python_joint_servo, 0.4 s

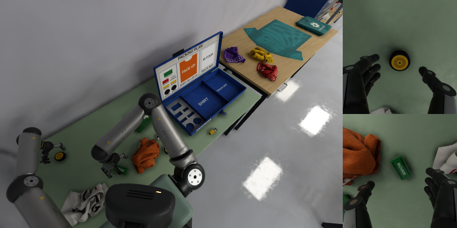R joints 119 10 -105 117 -69 21 100, 392 10 113, -1 -1 -100, -14 99 -1, 112, tips 0 -66 145, 23 63 147, 0 63 147, -23 63 147. L joints 106 10 -145 41 -63 49 -144, 718 279 68, 0 0 -100, 3 -100 0, 84, tips 0 52 145, 23 -52 147, 0 -50 146, -23 -52 147. Torso joints 630. Base. Camera 38 -79 1053, 39 -35 -85, -64 -77 3
right.servo_j([2.077, 0.171, -1.830, 2.046, -1.197, 0.371, 1.742])
right.gripper.move(0.112)
right.move_thumb(0.000, -0.066, 0.145)
right.move_index(0.023, 0.063, 0.147)
right.move_middle(0.000, 0.063, 0.147)
right.move_ring(-0.023, 0.063, 0.147)
left.servo_j([1.847, 0.178, -2.530, 0.713, -1.106, 0.847, -2.506])
left.gripper.move(0.084)
left.move_thumb(0.000, 0.052, 0.145)
left.move_index(0.023, -0.052, 0.147)
left.move_middle(0.000, -0.050, 0.146)
left.move_ring(-0.023, -0.052, 0.147)
torso.move(0.630)
base.move(0.000, 0.000, 0.000)

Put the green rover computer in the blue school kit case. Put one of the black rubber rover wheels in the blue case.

right.servo_j([2.048, 0.165, -1.832, 2.047, -1.202, 0.341, 2.003])
right.gripper.move(0.106)
right.move_thumb(0.000, -0.063, 0.146)
right.move_index(0.023, 0.062, 0.147)
right.move_middle(0.000, 0.061, 0.148)
right.move_ring(-0.023, 0.062, 0.147)
left.servo_j([1.848, 0.178, -2.530, 0.713, -1.107, 0.847, -2.506])
left.gripper.move(0.087)
left.move_index(0.023, -0.052, 0.146)
left.move_middle(0.000, -0.052, 0.146)
left.move_ring(-0.023, -0.052, 0.146)
